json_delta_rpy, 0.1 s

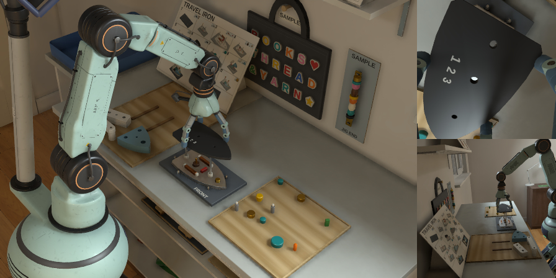R 383 -32 151, 1 -1 -100, 100 -2 1, 131, tips 0 -80 146, 61 35 148, -61 34 149. Base. Camera -560 -1107 1261, 52 58 -62, 75 -66 0

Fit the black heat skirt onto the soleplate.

{"arm": {"position": {"x": 0.3, "y": -0.3, "z": -1.8}, "rotation": {"roll": 0.0, "pitch": 0.0, "yaw": 0.5}, "grip": 0.81}}
